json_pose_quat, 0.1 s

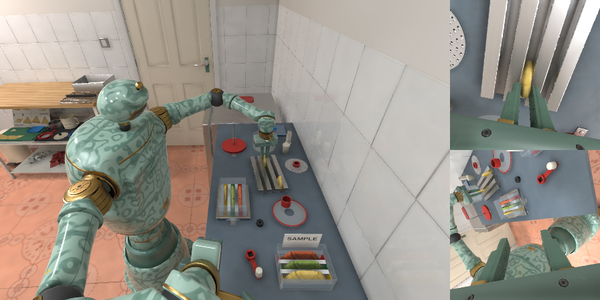R 483 -349 307, -2 71 -71, 0 -71 -71, 46. L 564 351 58, 1 -1 -100, -96 -27 -1, 14. Base. Camera 574 -596 790, -18 78 -59, 98 20 -4
{"right": {"position": [0.483, -0.349, 0.307], "rotation": [0.384, -0.923, -0.005, 0.011], "gripper": 0.046}, "left": {"position": [0.564, 0.351, 0.058], "rotation": [0.000, -0.797, 0.604, -0.006], "gripper": 0.014}, "base": [0.000, 0.000, 0.000]}

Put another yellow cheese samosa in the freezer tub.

{"left": {"position": [0.565, 0.351, 0.058], "gripper": 0.011}}
